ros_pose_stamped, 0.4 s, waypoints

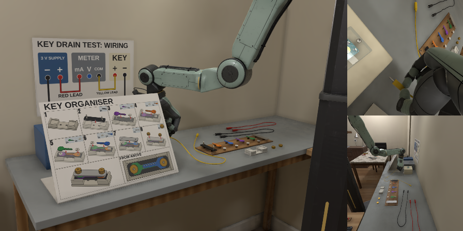R 501 -13 870, -13 41 -90, -37 -86 -34, 0, tips 22 44 130, 25 66 133, 8 55 75, -13 52 68. Base. Camera -134 1056 1265, 47 -85 -23, -87 -49 3
pose: {position: {x: 0.5008, y: -0.0126, z: 0.8699}, orientation: {x: -0.960, y: 0.173, z: 0.105, w: 0.195}}
gripper: {position: 0.0000}
thumb: {thumb_x: 0.0224, thumb_y: 0.0437, thumb_z: 0.1303}
index: {index_x: 0.0251, index_y: 0.0656, index_z: 0.1326}
middle: {middle_x: 0.0085, middle_y: 0.0547, middle_z: 0.0754}
ring: {ring_x: -0.0135, ring_y: 0.0519, ring_z: 0.0675}
base: {forward: 0.0000, left: 0.0000, turn_left: 0.000}

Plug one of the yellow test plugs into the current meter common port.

pose: {position: {x: 0.4955, y: -0.0982, z: 0.8506}, orientation: {x: -0.990, y: 0.088, z: 0.064, w: 0.090}}
thumb: {thumb_x: 0.0265, thumb_y: 0.0697, thumb_z: 0.1133}
index: {index_x: 0.0302, index_y: 0.0407, index_z: 0.1146}
middle: {middle_x: 0.0085, middle_y: 0.0547, middle_z: 0.0755}
ring: {ring_x: -0.0135, ring_y: 0.0518, ring_z: 0.0676}
